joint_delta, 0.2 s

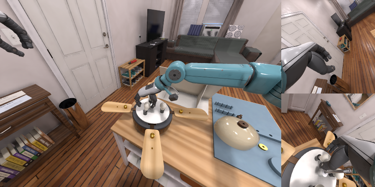R joints 110 31 -101 98 103 -46 -14, 510 -27 195, 6 -2 -100, 23 97 0, 50, tips 15 14 125, 21 79 126, 4 80 125. L joints 141 75 -90 109 80 -79 36, 507 388 466, 34 1 -94, -94 -5 -34, 26, tips 15 -26 124, 21 -68 125, 5 -68 125. Torso joints 259. Base. Head 0 39. Camera 173 0 545, 78 0 -63, 0 -100 0

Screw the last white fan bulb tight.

R521493477496482507625501t500500500i500500500m500500500 L499501500501500501500499t500500500i500499500m500501500 B500500500 E500500
